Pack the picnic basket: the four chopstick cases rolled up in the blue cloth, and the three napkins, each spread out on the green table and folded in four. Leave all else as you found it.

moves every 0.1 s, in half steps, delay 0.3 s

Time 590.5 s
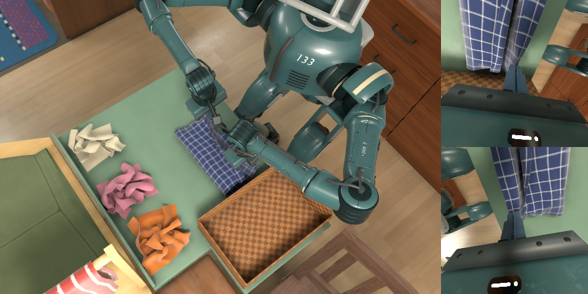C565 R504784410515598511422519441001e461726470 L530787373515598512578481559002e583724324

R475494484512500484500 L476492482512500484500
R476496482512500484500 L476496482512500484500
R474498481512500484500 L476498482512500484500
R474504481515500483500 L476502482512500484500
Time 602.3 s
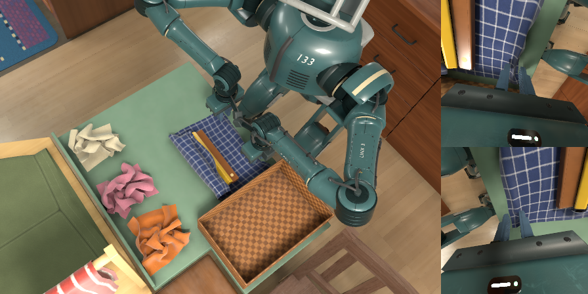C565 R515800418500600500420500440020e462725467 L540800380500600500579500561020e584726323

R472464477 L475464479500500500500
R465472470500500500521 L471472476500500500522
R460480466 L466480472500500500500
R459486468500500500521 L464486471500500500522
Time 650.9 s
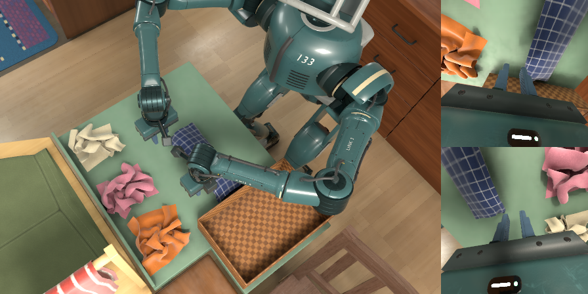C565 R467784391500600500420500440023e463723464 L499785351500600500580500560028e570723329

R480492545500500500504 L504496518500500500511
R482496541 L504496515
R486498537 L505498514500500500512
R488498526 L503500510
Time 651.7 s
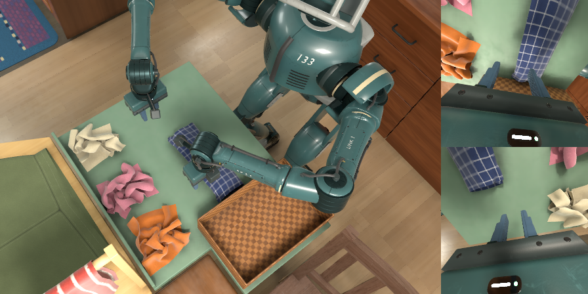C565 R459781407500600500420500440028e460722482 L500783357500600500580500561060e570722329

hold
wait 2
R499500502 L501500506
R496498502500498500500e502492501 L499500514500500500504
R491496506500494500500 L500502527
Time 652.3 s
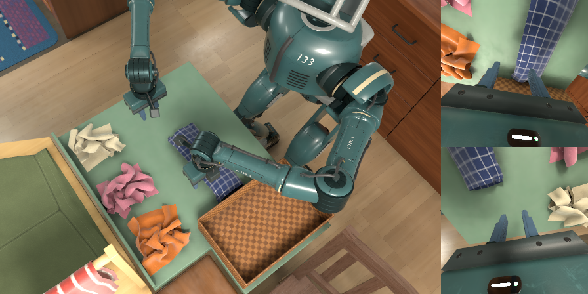C565 R459781408500600500420500440031e459722483 L500783357500600500580500561060e570722329

R486494509500488500500 L500502537500500500512
R481492516500484500500 L500504547
R473490520500480500500 L503506554500502500515
R468488524500476500500 L505512554e478492516
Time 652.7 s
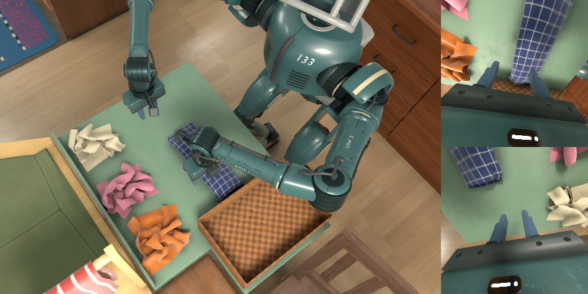C565 R458780409500600500422500437031e460721484 L500783361500600500580500560068e569722330

R468488524500474500500 L506518549500500500509e479496515
R469488522500476500500 L508522540
R471490519500480500500 L508526533501500498503
R479494515502486501500 L505522521
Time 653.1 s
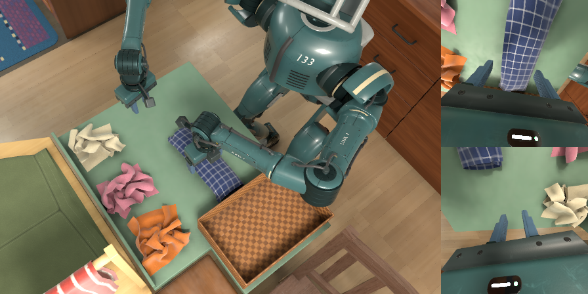C565 R452778413500600500434500425031e459721487 L501785372500600500580501560092e564721333

R488496509502490501500 L503514512
hold
hold
R500500500 L500500500
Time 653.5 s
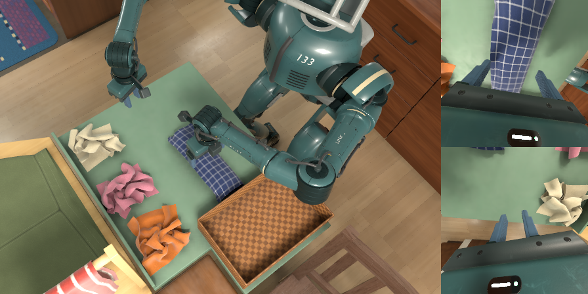C565 R447776417500600500444500417031e459722490 L502790379500600500580500560096e561722335

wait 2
L500502500
L500504500
L500508500
L500510500
L500512500
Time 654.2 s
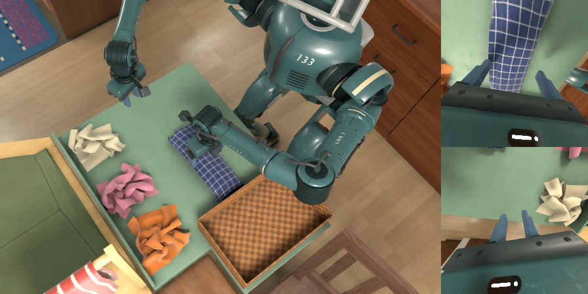C565 R446776417500600500445500416031e459722491 L502791379500600500580500560096e561723335

L500512500
L500512500
L500512500
L500512500
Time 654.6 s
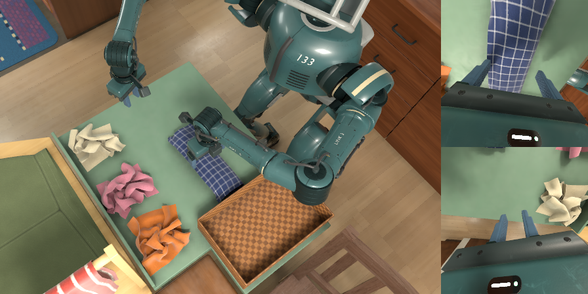C565 R446776417500600500445500416031e459722491 L502793379500600500580500560096e560724335

L500512500
L500510500
L500510500
L500512500
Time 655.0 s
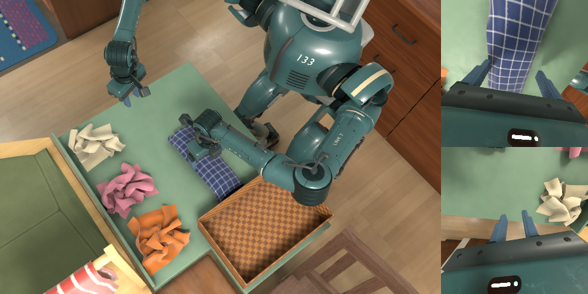C565 R446776417500600500445500416031e459722491 L502796379500600500580500560096e560725334

L500512500
L500512500
L500512500
L500512500
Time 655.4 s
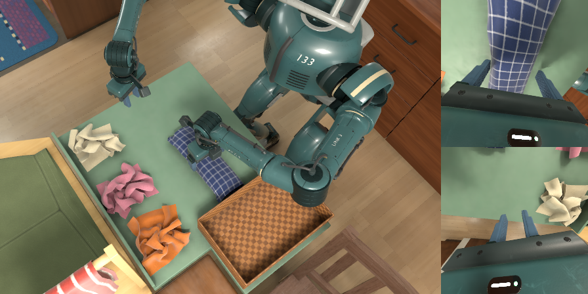C565 R446776417500600500445500416031e459722491 L502798379500600500580500560096e560727334

L500510500
L500508500
L500508500
hold
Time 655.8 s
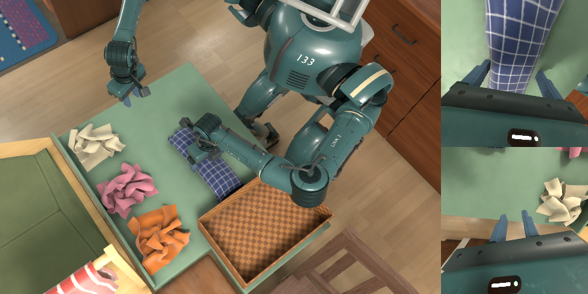C565 R446776417500600500445500416031e459722491 L502801379500600500580500560096e559728334

hold
hold
L500500500500500500497
hold
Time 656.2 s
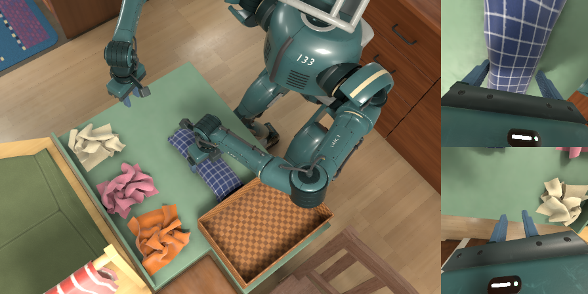C565 R446776417500600500445500416031e459722491 L502802379500600500580500560096e559729334

L500500500500500500496
hold
L500500500500500500495
hold
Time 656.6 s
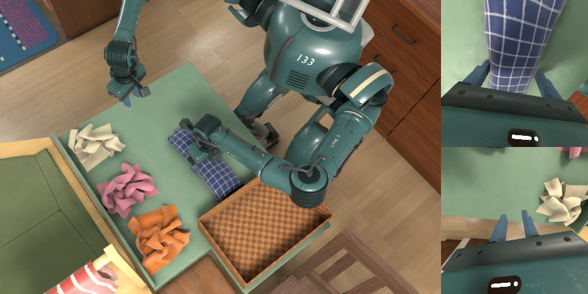C565 R446776417500600500445500416031e459722491 L502802379500600500580500560090e559729334

L500500500500500500497
hold
L500500500500500500495
hold
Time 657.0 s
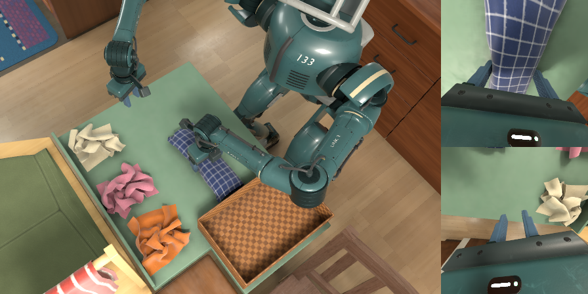C565 R446776417500600500445500416031e459722491 L502802379500600500580500560081e559729334

L500500500500500500497
hold
hold
hold
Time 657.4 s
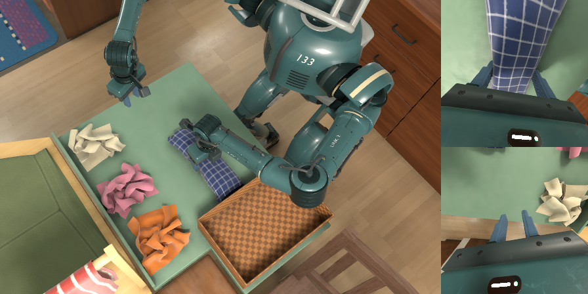C565 R446776417500600500445500416031e459722491 L502802379500600500580500560074e559729334

L502500501500500500495
hold
hold
hold
L500500500500500500495
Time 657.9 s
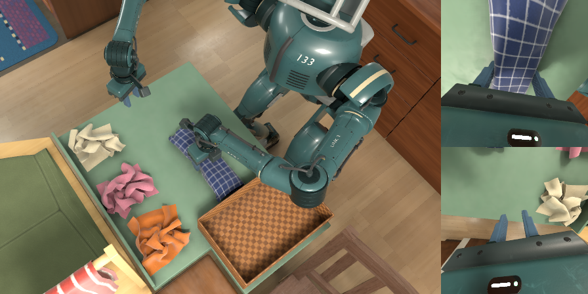C565 R446776417500600500445500416031e459722491 L502802379500600500580500560072e559729334

hold
hold
hold
hold
L500500500500500500495
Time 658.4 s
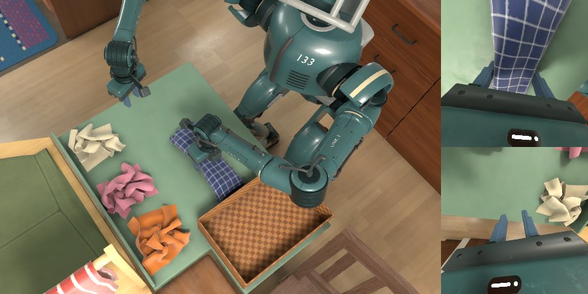C565 R446776417500600500445500416031e459722491 L502802379500600500580500560072e559729334

hold
hold
L500498500
hold
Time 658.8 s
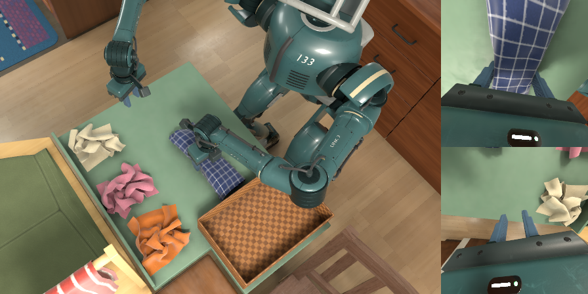C565 R446776417500600500445500416031e459722491 L502802379500600500580500560072e559729334

hold
hold
L500502500499500502504
hold
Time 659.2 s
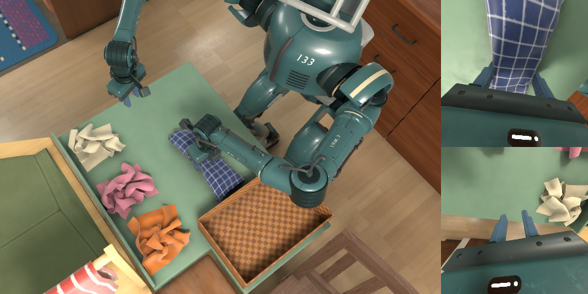C565 R446776417500600500445500416031e459722491 L502802379501600500580500560072e559729334

hold
hold
hold
hold
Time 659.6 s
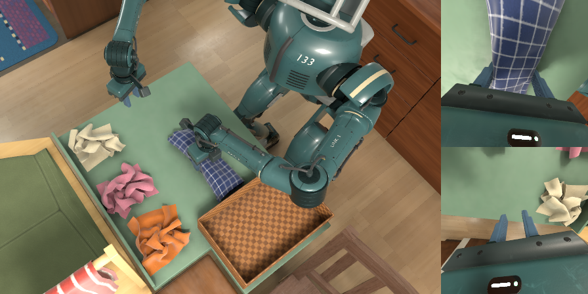C565 R446776417500600500445500416031e459722491 L502802379500600500580501560071e559729334

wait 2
L500492500
L500484500
L499472502e506480499
L499460502e503474502
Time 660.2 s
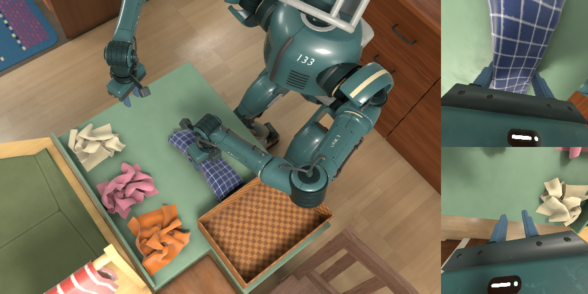C565 R446776417500600500445500416031e459722491 L502802379500600500580500560071e559729334

L499448502e507472500
L499442502e506472502
L500442497500498500500e509472502
L502442494500496500500e514472498
